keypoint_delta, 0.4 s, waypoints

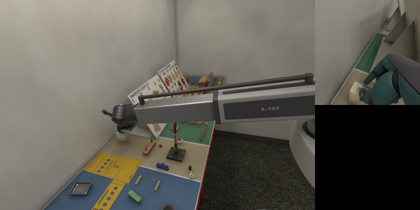R -256 529 820, -42 89 18, 39 0 92, 0, tips 16 36 121, 16 62 122, 6 36 86, -9 31 78, -18 32 70. Base. Camera 1413, -4 43 90, 100 9 0

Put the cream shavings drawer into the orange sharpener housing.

R498505501497500497501500505t500497501i500501500m500500501r500500501l501500501 B500500500
